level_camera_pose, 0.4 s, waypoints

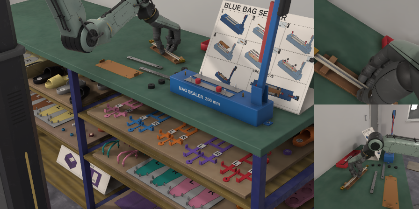R -1 771 1967, 0 100 0, 88 0 48, 10, tips 19 40 149, 31 68 150, 8 68 150, -13 48 80. Base. Camera 795, -2 46 89, 100 5 0
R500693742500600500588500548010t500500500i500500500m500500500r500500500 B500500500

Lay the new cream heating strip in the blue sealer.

R500692742500600500588500548000t501514496i500495498m499495498r500500494
